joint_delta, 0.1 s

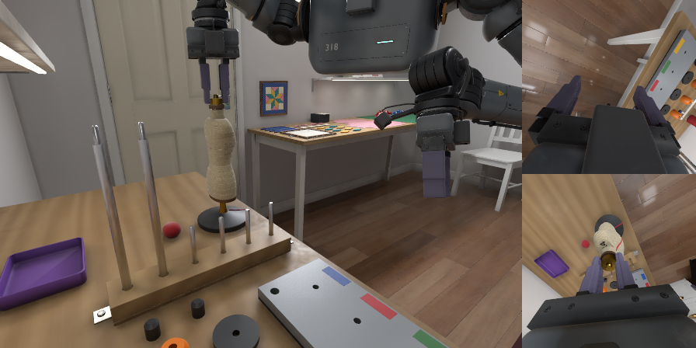R joints 122 36 -116 115 -73 20 117, 441 -179 279, 0 0 -100, -76 65 0, 25. L joints 0 43 -43 142 30 -108 111, 329 224 122, 31 18 -93, 95 -10 30, 94. Torso joints 423. Base. Camera 860 217 297, -78 -54 -31, -56 83 -2

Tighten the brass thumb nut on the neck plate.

R505497490501509501567475 L499500500499500501500500
